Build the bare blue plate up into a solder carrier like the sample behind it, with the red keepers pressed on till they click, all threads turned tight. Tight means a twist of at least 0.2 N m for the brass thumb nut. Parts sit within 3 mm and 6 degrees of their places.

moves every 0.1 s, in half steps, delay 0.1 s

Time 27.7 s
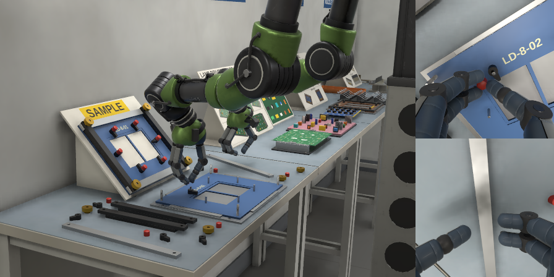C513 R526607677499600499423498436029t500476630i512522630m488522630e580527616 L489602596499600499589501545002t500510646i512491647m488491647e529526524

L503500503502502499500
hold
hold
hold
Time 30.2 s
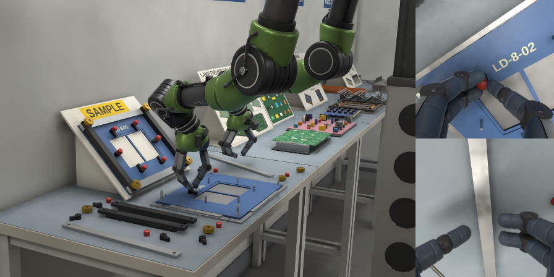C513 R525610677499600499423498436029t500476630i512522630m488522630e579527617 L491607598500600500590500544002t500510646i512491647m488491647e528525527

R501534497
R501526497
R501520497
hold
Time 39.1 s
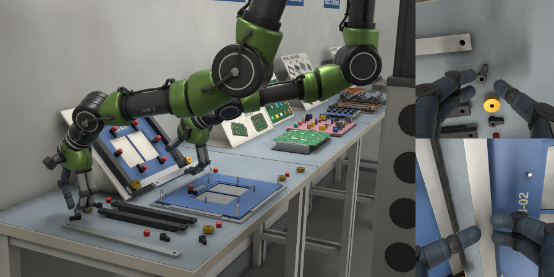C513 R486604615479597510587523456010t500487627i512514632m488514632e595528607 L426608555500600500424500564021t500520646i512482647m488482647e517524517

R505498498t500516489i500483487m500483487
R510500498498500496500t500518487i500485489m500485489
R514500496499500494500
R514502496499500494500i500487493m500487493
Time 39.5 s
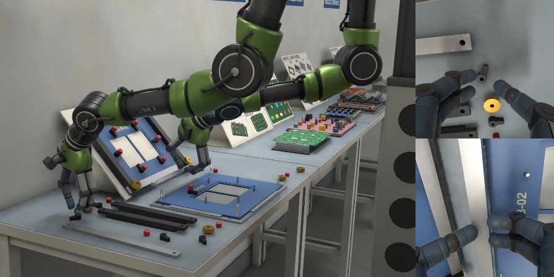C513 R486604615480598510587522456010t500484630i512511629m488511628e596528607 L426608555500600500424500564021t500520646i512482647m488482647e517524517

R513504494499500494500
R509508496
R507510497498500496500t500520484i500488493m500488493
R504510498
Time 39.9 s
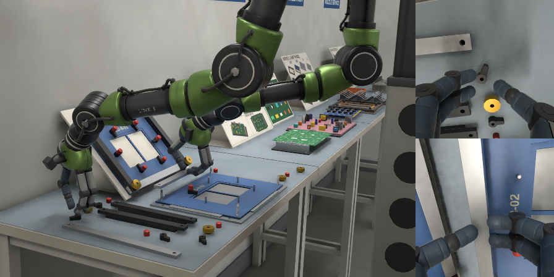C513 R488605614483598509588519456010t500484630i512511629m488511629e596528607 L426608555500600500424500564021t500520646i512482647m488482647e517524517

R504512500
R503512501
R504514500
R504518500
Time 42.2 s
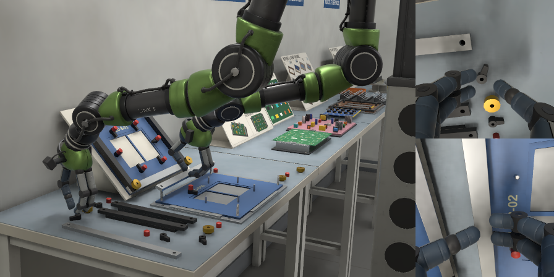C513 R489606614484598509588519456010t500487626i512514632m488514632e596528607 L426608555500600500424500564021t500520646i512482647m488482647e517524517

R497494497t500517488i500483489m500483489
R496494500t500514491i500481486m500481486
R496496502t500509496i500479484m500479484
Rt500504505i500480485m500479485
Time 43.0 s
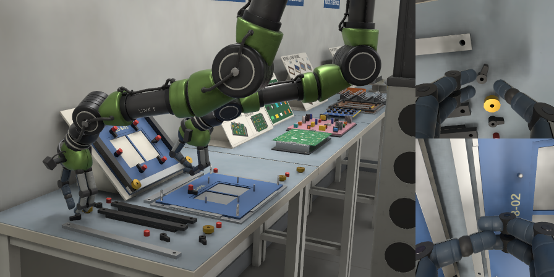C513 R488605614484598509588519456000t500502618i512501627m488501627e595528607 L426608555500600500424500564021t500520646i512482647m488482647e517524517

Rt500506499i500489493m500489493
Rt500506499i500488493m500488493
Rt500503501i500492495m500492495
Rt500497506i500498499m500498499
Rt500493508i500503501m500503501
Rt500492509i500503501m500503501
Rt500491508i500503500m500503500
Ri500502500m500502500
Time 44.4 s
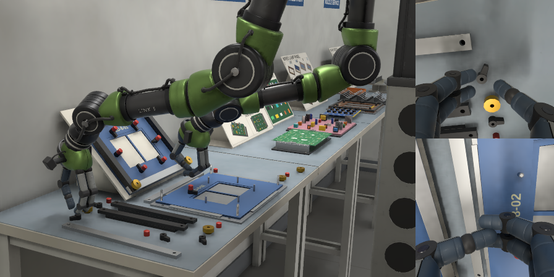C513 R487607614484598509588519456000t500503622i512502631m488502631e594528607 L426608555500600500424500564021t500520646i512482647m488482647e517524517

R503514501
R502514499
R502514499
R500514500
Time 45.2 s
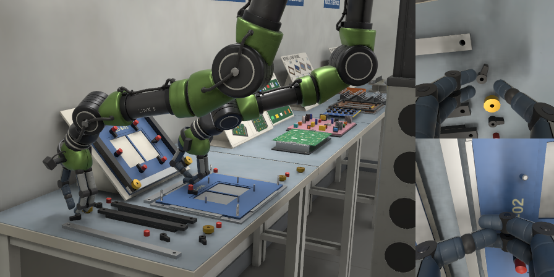C513 R488612614484598509588519456000t500503622i512502631m488502631e593528607 L426608555500600500424500564021t500520646i512482647m488482647e517524517

R502514499
R503514501
hold
hold
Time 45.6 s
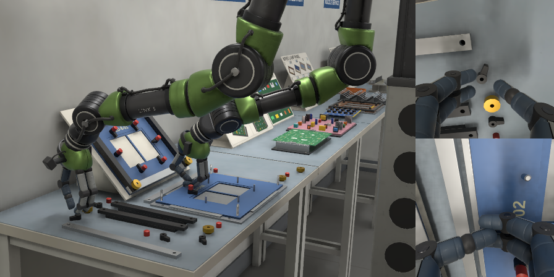C513 R487614614484598509588519456000t500503622i512502631m488502631e592528607 L426608555500600500424500564021t500520646i512482647m488482647e517524517

R502502499
hold
Rt500492508
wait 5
R502498499
hold
hold
hold
Rt500491508i500502500m500502500
R503500501t500485508i500507500m500507500
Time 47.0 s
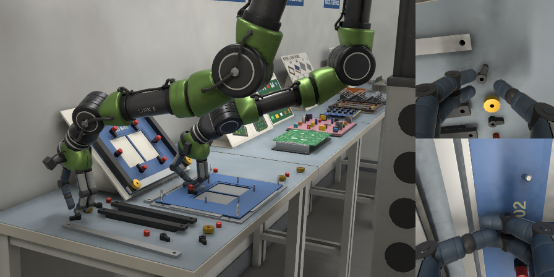C513 R487614614484598509588519456000t500504622i512502631m488502631e591528607 L426608555500600500424500564021t500520646i512482647m488482647e517524517

Rt500479507i500515500m500515500
Rt500475507i500514499m500514499
Rt500481504i500517500m500517500
Ri500513500m500514500
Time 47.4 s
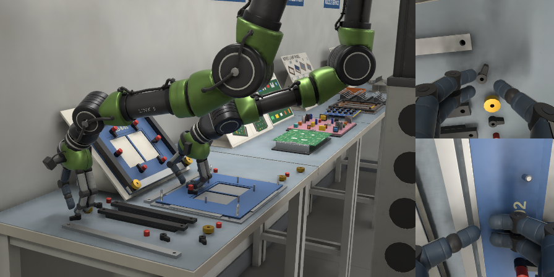C513 R487614614484598509588519456013t500483629i512514630m488514630e591528607 L426608555500600500424500564021t500520646i512482647m488482647e517524517

Ri500512501m500512501
Rm500509501
R504500500i500506502m500506502
R504490500
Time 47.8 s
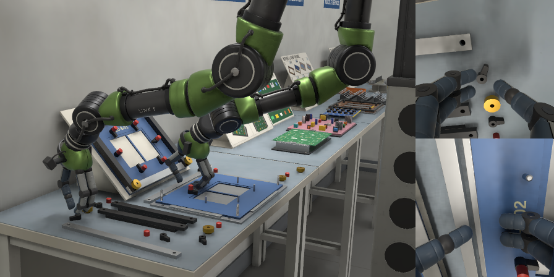C513 R487614614484598509588519456029t500478629i512524629m488524629e591528607 L426608555500600500424500564021t500520646i512482647m488482647e517524517

R504472500i500503502m500503502
R504450498i500501502m500501502
R502430499i500496500m500496500
R502420499i500495500m500495500
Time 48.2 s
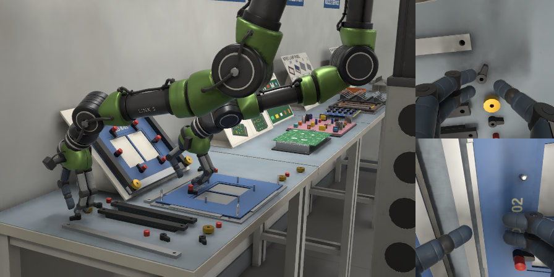C513 R488609614484598509588519456032t500478629i512527631m488527631e593529607 L426608555500600500424500564021t500520646i512482647m488482647e517524517

R502422499i500495499m500495499
R502434499
R500450500
R500470500
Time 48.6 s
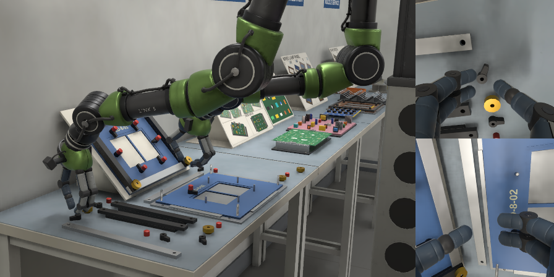C513 R488597614483598509588519456027t500478629i512522631m488522630e597528607 L426608555500600500424500564021t500520646i512482647m488482647e517524517

hold
hold
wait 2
Rt500496504i500503504m500503504
R502498499t500483513i500516513m500516513
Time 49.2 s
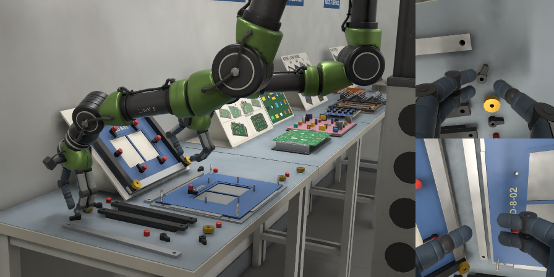C513 R487595614484598509588519456027t500478629i512522631m488522630e597528607 L426608555500600500424500564021t500520646i512482647m488482647e517524517

Rt500464517i500535517m500535517
Rt500458512i500545511m500545511
Rt500466504i500532504m500532504
Ri500517499m500517499
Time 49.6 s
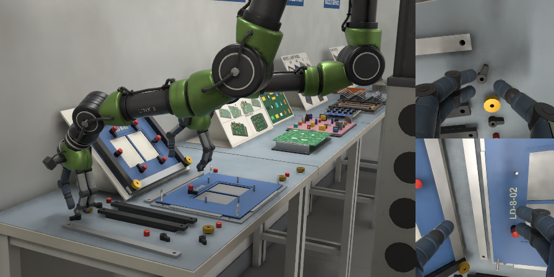C513 R487595614484598509588519456092t500445647i512554648m488554648e597528607 L426608555500600500424500564021t500520646i512482647m488482647e517524517

Rt500491499i500508499m500508499
Rt500496499i500505499
hold
L502502499
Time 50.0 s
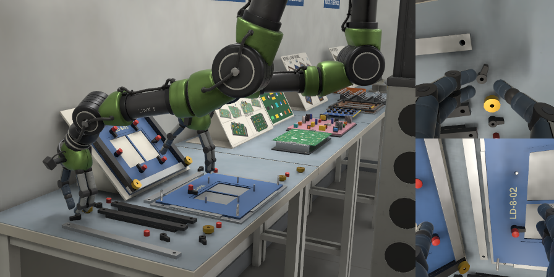C513 R487595614484598509588519456126t500425646i512573647m488574647e597528607 L426608555500600500424500564021t500520646i512482647m488482647e517524517

L504510498
L504516500
L504518500
L503516501
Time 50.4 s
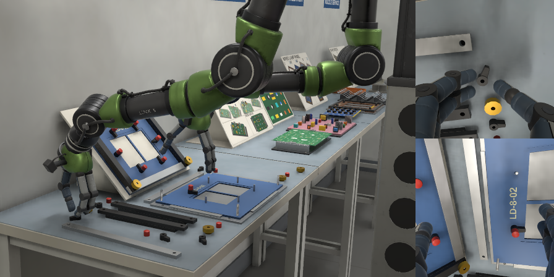C513 R487595614484598509588519456126t500425646i512574647m488574647e597528607 L427610555500600500424500564021t500520646i512482647m488482647e517524517

L500512500
L500508500
hold
hold
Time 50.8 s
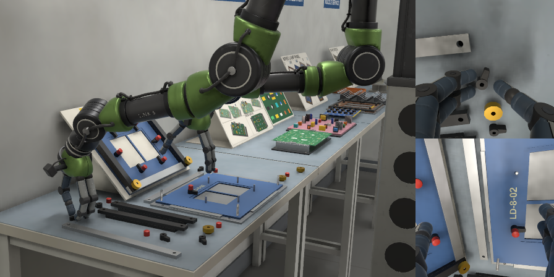C513 R487595614484598509588519456126t500425646i512574647m488574647e597528607 L426612555500600500424500564021t500520646i512482647m488482647e516524518

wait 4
L503498501
hold
hold
hold
Rt500506500i500495500m500494500 Lt500494500i500506500m500506500
Rt500512500i500488500m500488500
Rt500511500 Lt500494500i500506500m500506500
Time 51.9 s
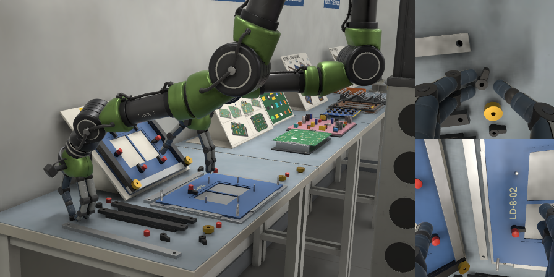C513 R487595614484598509588519456126t500426646i512572647m488573647e597528607 L426612555500600500424500564019t500519646i512482647m488483647e516524518

Rt500511499i500490499m500490499 Lt500494500i500506500m500506500
Rt500511499i500490499m500490499 Lt500494500i500506500m500506500
Rt500511500i500489500m500489500 Lt500494499i500506499m500506499
Rt500512500i500488500m500488500 Lt500497498i500503498m500503498
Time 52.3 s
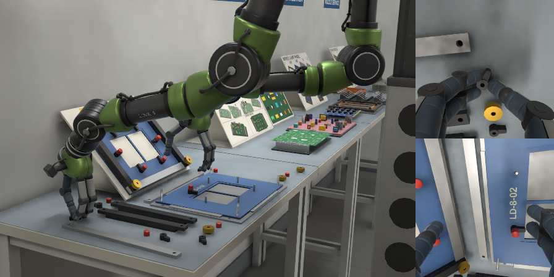C513 R487595614484598509588519456099t500441645i512558647m488558647e597528607 L426612555500600500424500564006t500512646i512489648m488489647e516524518

Rt500513500i500487500m500488500 Lt500495497i500505497m500504497
Rt500512500i500488500m500488500 Lm500504498
Rt500512500i500488500m500488500 Lm500503499
Rt500512500i500488500m500488500 Li500504499
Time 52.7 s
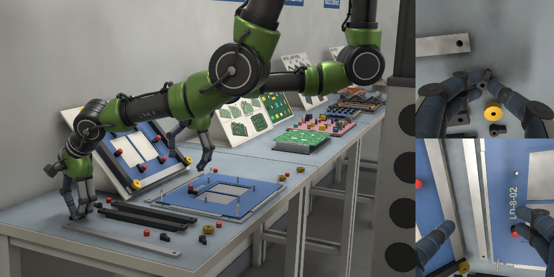C513 R487595614484598509588519456070t500456645i512543646m488544647e597528607 L426613555500600500424500564004t500511645i512490647m488490646e516524518

Rt500512500i500488500m500488500
Rt500512500i500488500m500488500
Rt500502500i500498500m500498500
Rt500501500i500499500m500499500
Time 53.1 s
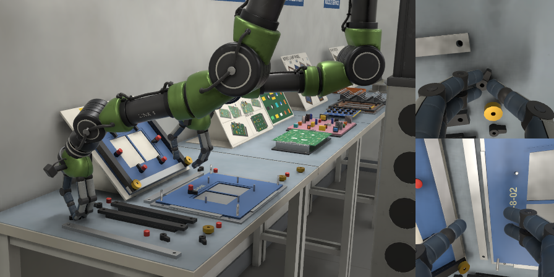C513 R487595614484598509588519456042t500470646i512529647m488530647e597528607 L426612555500600500424500564004t500511645i512489647m488490647e516524518

Rt500501500i500499500m500499500
Rt500506499i500495499m500495499
Rt500504500i500496500m500495500
Rt500503500i500498500m500498500
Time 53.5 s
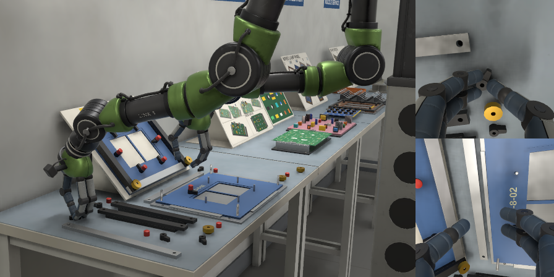C513 R487595614484598509588519456035t500474645i512526646m488526646e597528607 L426613555500600500424500564004t500511645i512489647m488490647e516524518

Rt500500501
R507500501500502500500i500499500m500499500 L502494499
R519500503498508501500 L503482501
R537500503496518500500 L512468501500502500500
R560498506494528501500 L536454508500510500500
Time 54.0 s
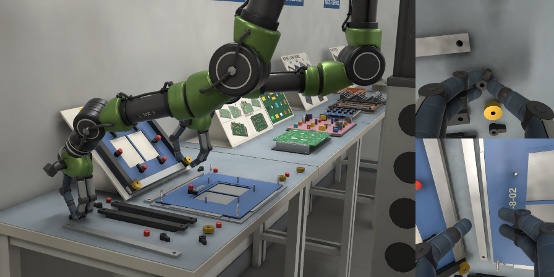C513 R488595614484598509587519455032t500475646i512524646m488524646e598528607 L426612555500600500423500564004t500511645i512489647m488490647e516524517

R579498511493538499500t500500499 L566448516500520500500
R596498514491544500500 L603450524500532500500
R605500514490550498500 L628456531500540500500
R611500514490552498500 L645466536500546500500
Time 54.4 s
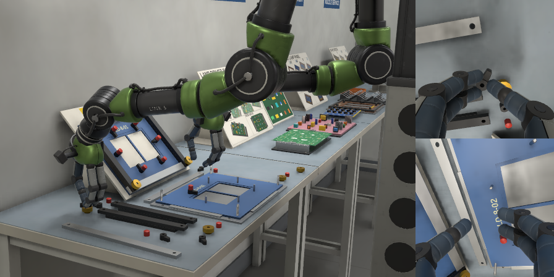C513 R499595616486599508578516439032t500475645i512524646m488524646e606527608 L435604557500600500430500571004t500511645i512490647m488490647e526527515

R612500516490554498500 L652474537500546500500
R612500516492554497500 L655482538501546497500
R612500516492554497500 L655488538501544497500
R611500514491554495500 L655492538501544497500
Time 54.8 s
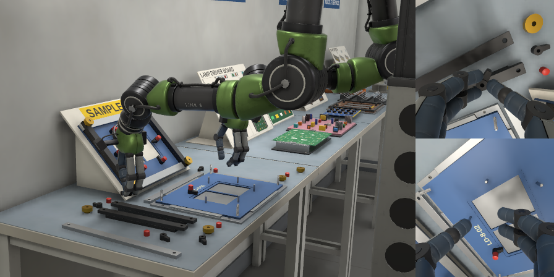C513 R517595618488599506556511418032t500475645i512524646m488524646e618525610 L458599563499600500449500586004t500511645i512490647m488490647e543528508

R612500516491554495500 L655496538501544497500
R614500515493554494500 L654498536502546499500
R614500515494556496500 L654502536502546499500
R613500513494556496500 L654506536502548499500
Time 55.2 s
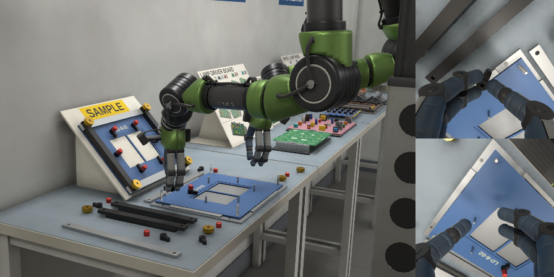C513 R536595621492600504529506405032t500475645i512524646m488524646e629521611 L483598570499600500472500596004t500511645i512490647m488490647e554527499

R611500514493558494500 L651510538501550497500
R611500514493560494500 L640512534501550497500
R609500515495560494500 L623514530501548497500
R602500513495558494500 L600516523501542497500
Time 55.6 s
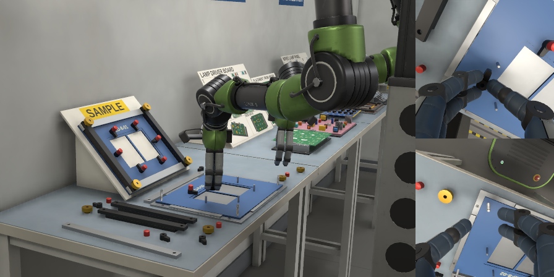C513 R554595623495600502497502400032t500475645i512524646m488524646e639516611 L507600576499600500499500600004t500511645i512490647m488490647e556526489

R588500511497554493500 L574514518501534497500
R569500508497544493500 L544510511
R549500507498532495500
R528500503 L507502501500504500500
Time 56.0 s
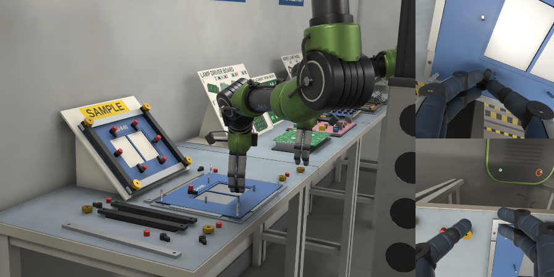C513 R569595625498600501467500406032t500475645i512524646m488524646e646512606 L521602579500600500520500598004t500511645i512490647m488490647e554525486

R513500501
L500500500
R502500499500502500500
L500500500502500499500t500496499i500505498m500504498
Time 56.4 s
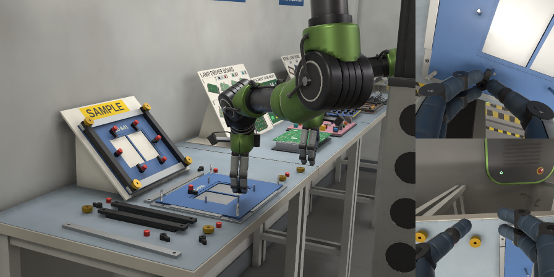C513 R573595625500600500460500408032t500475645i512524646m488524646e647511603 L522602579500600500521500598004t500511645i512490647m488490647e553525486

L500500500
hold
L500500500500500500500
hold
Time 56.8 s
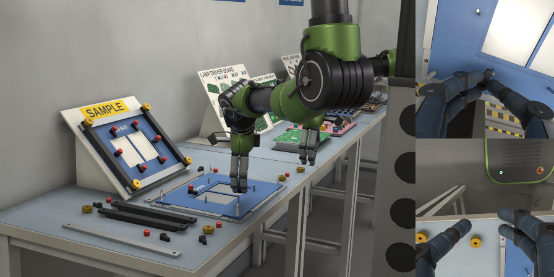C513 R573595625500600500459500409032t500475645i512524646m488524646e647511603 L522602579500600500521500598004t500511646i512490647m488490646e553525486

hold
R498500501
hold
hold
hold
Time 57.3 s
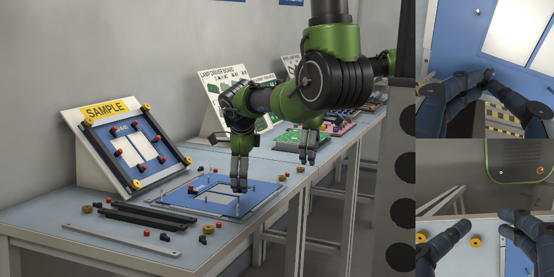C513 R573595626500600500459500409032t500475645i512524646m488524646e647511602 L522602579500600500521500598004t500511646i512490647m488490646e553525486

L498498501500498500500
L498500505500496500500
L498500510500492500500
L497502512500488500500
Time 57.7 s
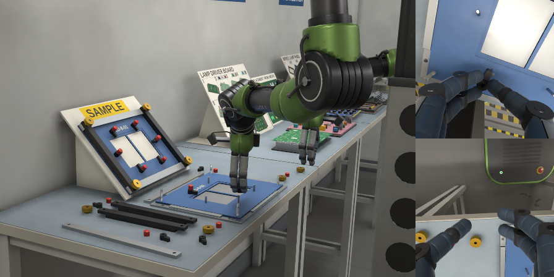C513 R573595626500600500459500409032t500475645i512524646m488524646e647511602 L522602580500600500520500598004t500511646i512490647m488490646e553525486

L498502514500488500500
L498504514500488500500
L497506512500488500500
L497508508
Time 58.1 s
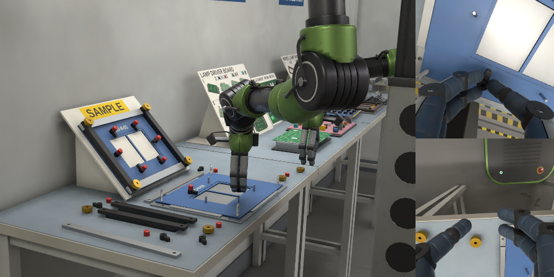C513 R573595626500600500459500409032t500475645i512524646m488524646e647511602 L521602582500600500513500599004t500511646i512490647m488490646e552526488

L498510505500494500500
L500512504
L501514502
L500514500
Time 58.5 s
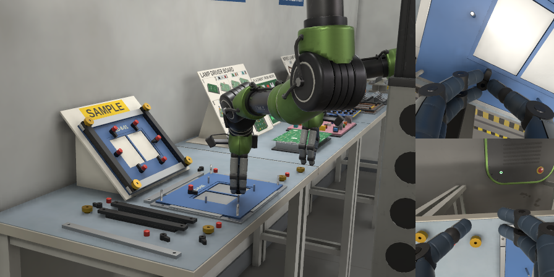C513 R573595626500600500459500409032t500475645i512524646m488524646e647511602 L521604583500600500510500599004t500511646i512490647m488490646e551526489

L500514500
L500514500
L499516498
L499516498
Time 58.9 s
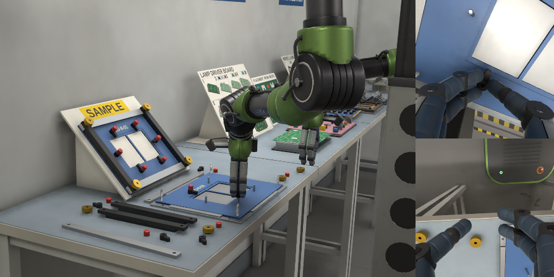C513 R573595626500600500459500409032t500475645i512524646m488524646e647511602 L521607583500600500510500599004t500511646i512490647m488490646e551526489

L499516498i500505498m500503500
L500516500
L500514500
hold
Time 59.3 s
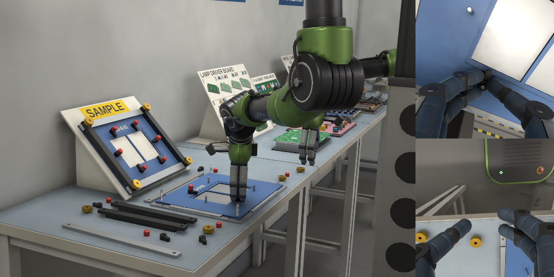C513 R573595626500600500459500409032t500475645i512524646m488524646e647511602 L521609583500600500510500599004t500511646i512490647m488490647e551526490

L499504498
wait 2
Li500504498
Lt500498499i500502499m500501499
Lt500501500i500499500m500499500
